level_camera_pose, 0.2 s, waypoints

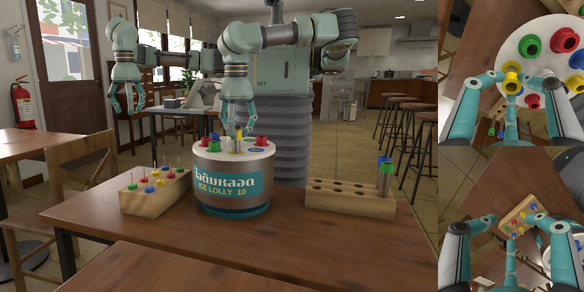R -300 121 953, 0 100 0, 99 0 -11, 56, tips 0 -36 147, 31 18 147, -31 18 147. L 44 165 770, 0 100 0, -69 0 73, 26, tips 0 20 146, 18 -10 146, -19 -11 146. Base. Camera 1129, 0 25 97, 100 1 0
R425530488500600500599500489056t500500500i500500500m500500500 L511541442500600500431500573026t500500500i500500500m500500500 B500500500

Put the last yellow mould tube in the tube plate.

Rt500500499m501500500 L511550443500600500431500573011t500485493i483513491m517511491
